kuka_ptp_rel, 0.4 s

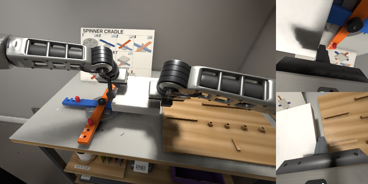R joints 84 15 -86 102 -130 87 79, 496 22 95, 58 7 -81, 13 -99 1, 0. L joints 106 49 -113 109 -119 65 77, 541 226 94, 58 8 -81, -13 99 0, 0. Torso joints 383. Base. Head 15 38. Camera 123 23 409, 76 20 -61, 26 -97 0

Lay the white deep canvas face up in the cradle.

R: PTP_REL {A1 0.05, A2 0.01, A3 0.00, A4 0.21, A5 -0.01, A6 0.16, A7 0.13}
L: PTP_REL {A1 0.02, A2 0.15, A3 0.02, A4 0.21, A5 -0.09, A6 0.03, A7 0.08}
SET_base({forward 0.5, left -0.1, turn_left -0.17})
